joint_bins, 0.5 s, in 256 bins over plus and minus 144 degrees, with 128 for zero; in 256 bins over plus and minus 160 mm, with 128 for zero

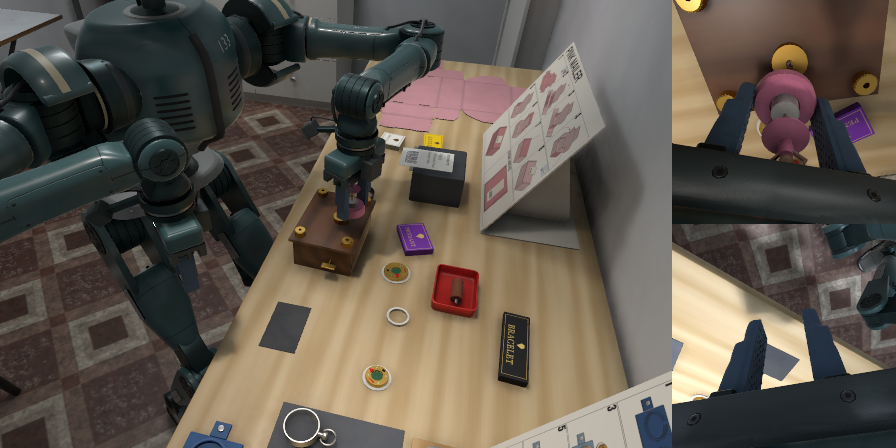R joints 89 62 -80 134 -84 97 2, 321 -215 133, 0 0 -100, -94 33 0, 31. L joints 90 34 -86 115 -88 93 -99, 386 94 113, -1 0 -100, 0 100 0, 47. Torso joints 326. Base. Camera 804 -472 646, -48 60 -63, 77 64 2

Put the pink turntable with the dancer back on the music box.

128 128 128 128 128 128 128 72 128 128 128 130 128 128 130 94 128 128 128 128
